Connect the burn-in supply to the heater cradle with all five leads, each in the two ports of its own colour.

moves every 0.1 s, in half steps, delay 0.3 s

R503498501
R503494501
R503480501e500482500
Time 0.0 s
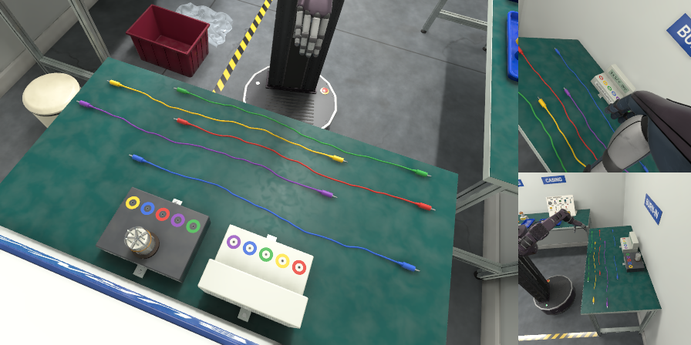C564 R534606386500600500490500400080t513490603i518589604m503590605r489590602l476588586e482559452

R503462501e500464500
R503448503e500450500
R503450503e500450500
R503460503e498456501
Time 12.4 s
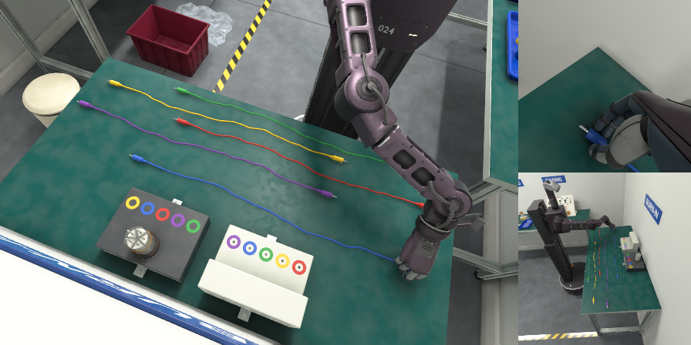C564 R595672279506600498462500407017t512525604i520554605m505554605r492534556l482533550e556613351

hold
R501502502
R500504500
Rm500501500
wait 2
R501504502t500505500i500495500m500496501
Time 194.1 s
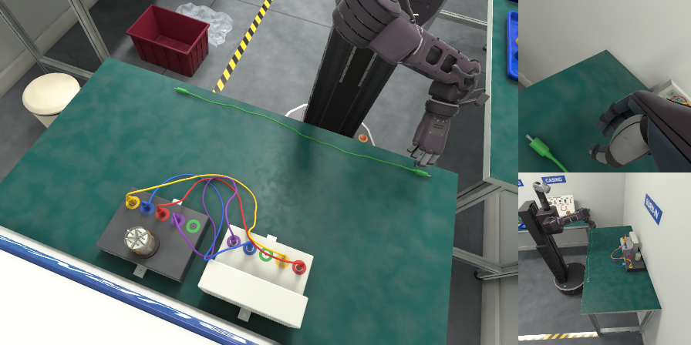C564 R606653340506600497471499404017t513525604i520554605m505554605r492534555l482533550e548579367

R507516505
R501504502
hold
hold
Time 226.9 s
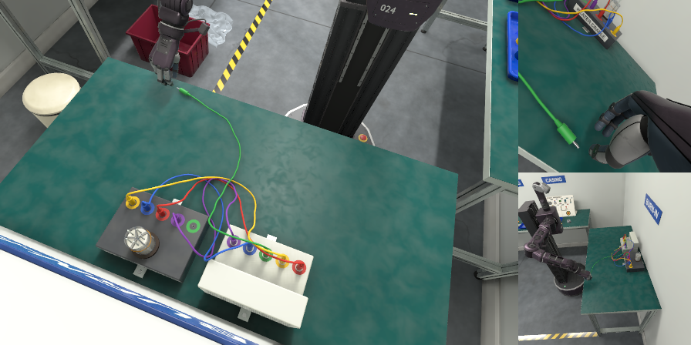C564 R446664405495600503459500409017t512525604i520554606m505554605r492534555l482533550e486589477

R522532491500514500500
R512530496
R504524498
R502518499
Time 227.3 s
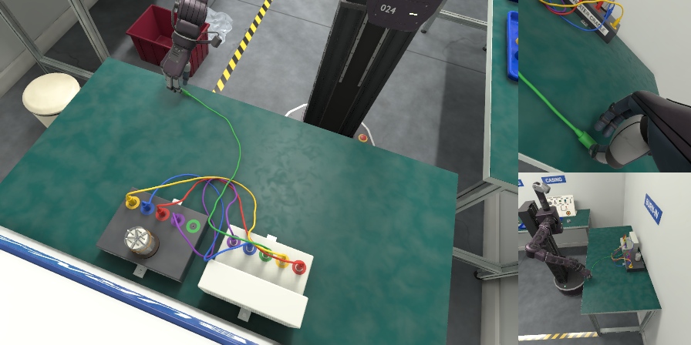C564 R452669403495600504448500415017t512525604i520554606m505554605r492534555l482533550e486590476

R501510497
hold
R503504501i500501500
hold
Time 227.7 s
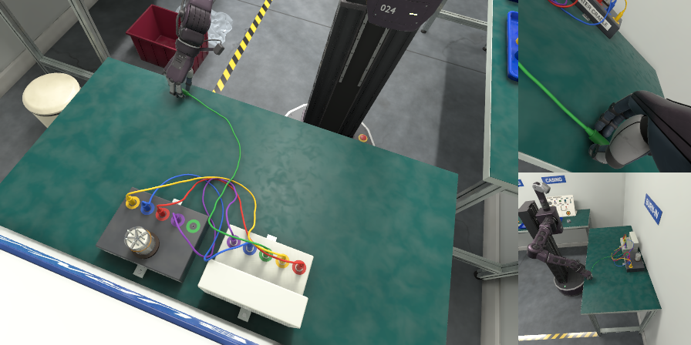C564 R453673403495600503446500416016t512525604i520553605m505554605r492534555l482533550e485591473

hold
Rt500504500i500496500m500495500
hold
Rt500505500m500495500
R501506502t500503500i500495500m500495500
Rt500499500i500495500m500500499
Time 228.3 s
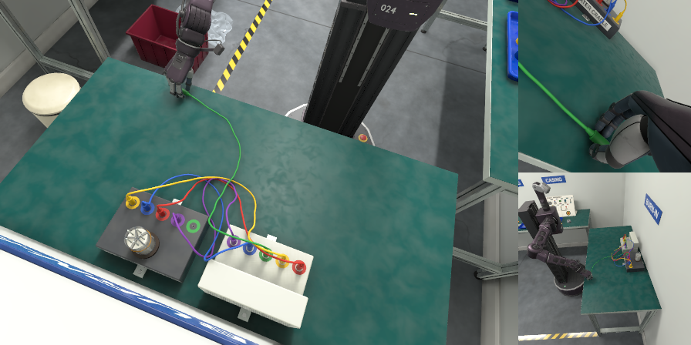C564 R453673403495600503446500416014t512526604i520553605m505552605r492534555l482533550e485591473

Ri500494500
Rt501507498i499497499m500496498
Rt502518494i499494497m499492497r500500498l500500498
Rt503525490i498490495m499488495l501500498
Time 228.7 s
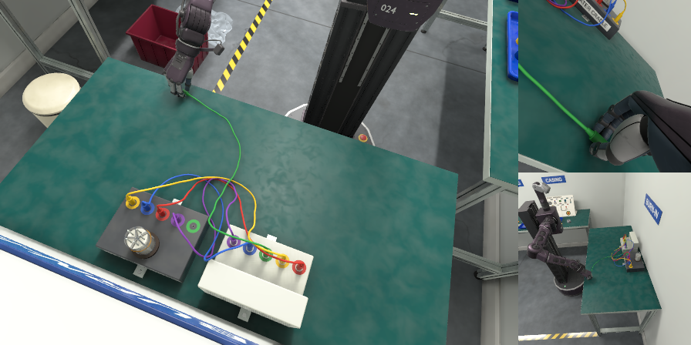C564 R453673402495600503446500416011t512526605i520550606m505550605r492534555l482533550e485591473

Rt503525490i498488495r500500497
Rt503523490m499488494l501500498
Rr500500498
Rr500500498l500500498
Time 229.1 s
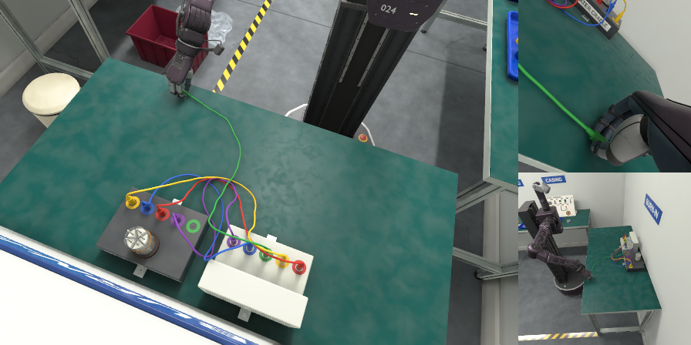C564 R453673402495600503446500416007t512529604i520549605m505549605r492534554l482533548e485591473

Rr500500498l500500498
hold
Rr500500498l500500498
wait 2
Rr500501498l500501499
hold
R501498502
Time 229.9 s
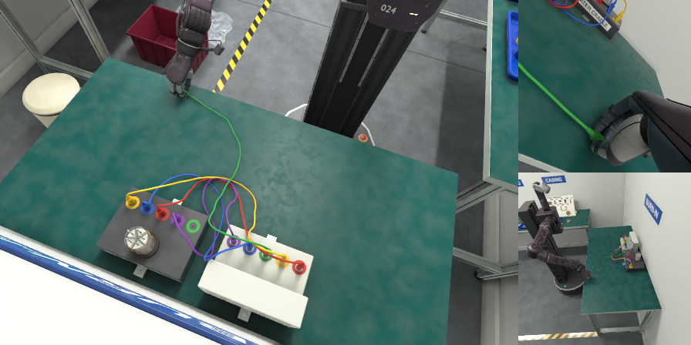C564 R453673402495600503447500415007t512530604i520549605m504549605r492533549l482533544e485591473

R501488502t502522491r499501499l500501499
R503466501
R505440497
R516418492498498501500
R527400482496496500500e517490534
R536396464485488492500e516496528
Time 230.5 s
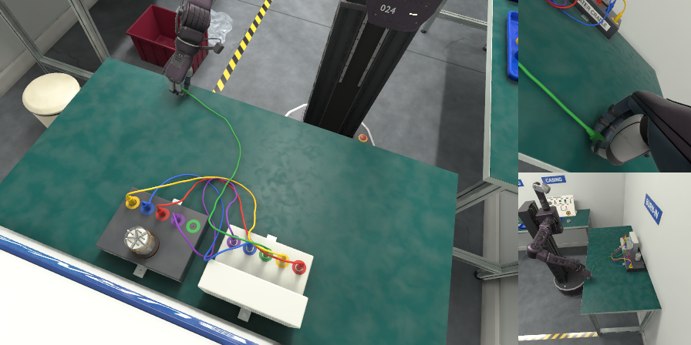C564 R453671403495600503446500416007t512529604i520549605m504549605r492535547l482535543e485590475

R536404439470474480500
R531426415457466468500
R518448394453466461500
R510464378455474455500
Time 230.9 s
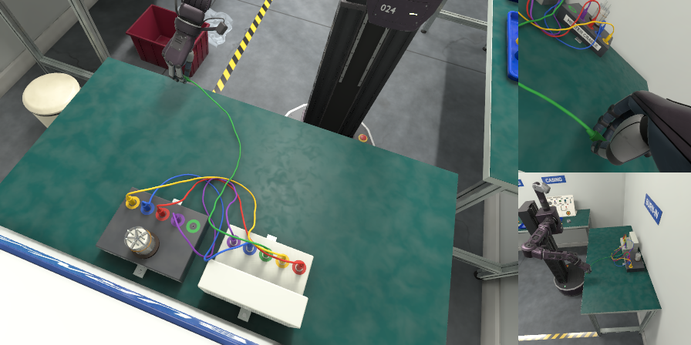C564 R457653400496600500449498414007t512529604i520549605m504548605r491535547l482535543e488588481

R509470372459484454500
R510476390467492461500
R508484431480500474500
R505492466490504485500t502522491m501487494r500501500
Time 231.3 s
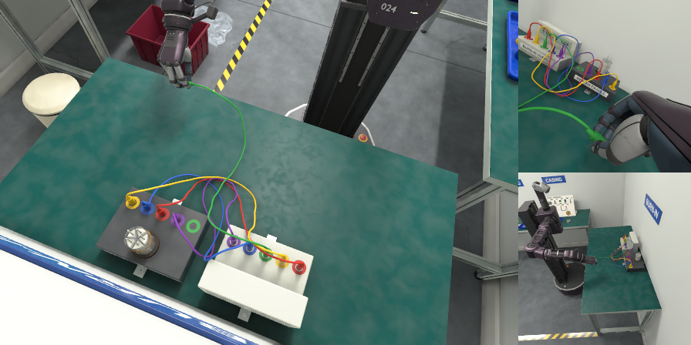C564 R462642381523594474465483408007t512529604i520549605m504548605r491535547l482535543e485590473

R504494482496504491500
R504496485494504492500
R504496482495504494500m499488494
R504496482496504491500
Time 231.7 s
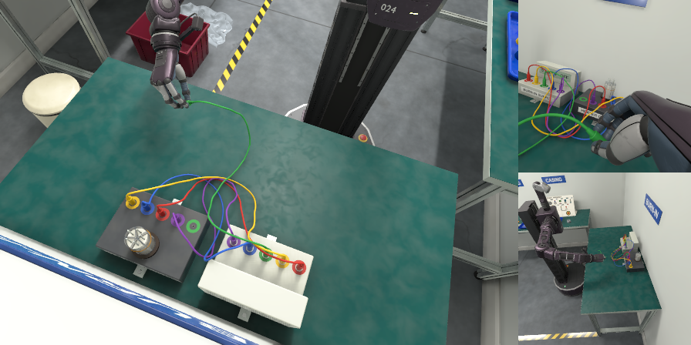C564 R463638365541582461463476410007t512529604i520549605m504548605r491535547l482535543e481591460

R504496482496504493500
R504496482496504491500
R505496479496504493500
R504496480496502493500
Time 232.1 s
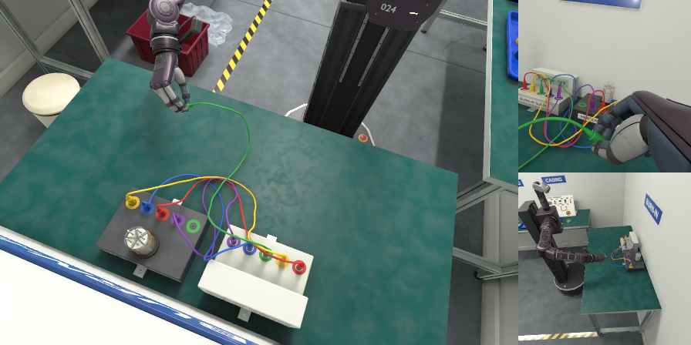C564 R463638361544579457460475412007t512529604i520548605m507549605r491536547l482535543e480591458

R504494480496502493500
R504494482494502492500e497504486
R505494479494504492500t503523490m497488494e498510487
R506496477495508489500e500510487
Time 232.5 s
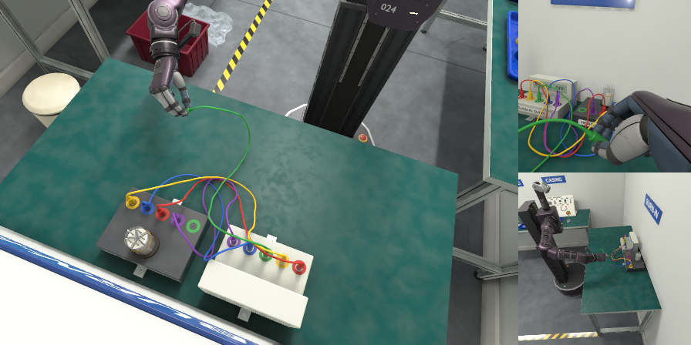C564 R464637358547575454457475413007t512529604i520548605m508549605r491536547l482535543e480591455

R505494470494512487500e500514487
R506494468493514486500
R505496466490516485500
R505492466490514485500
